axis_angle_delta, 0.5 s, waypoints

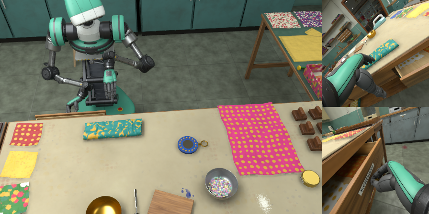R 543 -134 746, 77 1 -64, 1 -100 0, 0, tips 20 44 122, 21 52 126, 4 61 127, -12 49 122, -27 85 110. L 547 125 959, 25 0 -97, -97 0 -25, 96, tips 15 12 123, 21 -106 124, 5 -107 125, -13 -107 121, -28 -104 102. Base. Camera 1850 300 2270, -66 8 -75, 10 100 1

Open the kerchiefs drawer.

right position: -13.3 -0.1 -0.5; rotation: 0.48 0.83 -0.27 0.8; thumb: 0.0 2.8 -1.6; index: -0.1 -1.9 -1.0; middle: 0.0 -1.3 -0.6; ring: 0.0 0.1 0.0; little: 0.0 0.1 0.0
left position: 0.0 0.0 0.0; thumb: 0.0 0.0 0.0; index: 0.0 0.0 0.0; middle: 0.0 0.0 0.1; ring: 0.1 0.0 0.0; little: 0.0 0.0 0.0
base: 0.0 0.0 0.0
